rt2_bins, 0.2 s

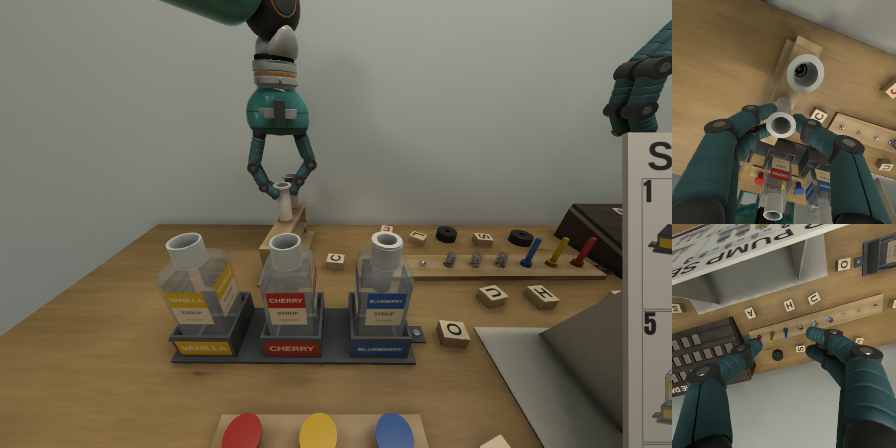R 442 -341 265, 1 1 -100, 23 97 1, 48, tips 0 -33 146, 12 32 147, -12 32 147. L 566 90 149, -2 4 -100, 26 -97 -4, 14, tips 0 16 145, 12 -15 146, -12 -16 146. Base. Head 0 30. Camera 198 0 286, 87 0 -50, 0 -100 0

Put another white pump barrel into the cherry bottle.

0 128 128 128 128 128 128 158 128 128 128 128 128 128 128 128 128 128 128 135 128 128 128 254 128 129 129 128 129 129 128 128 129 128 128 128 128 128
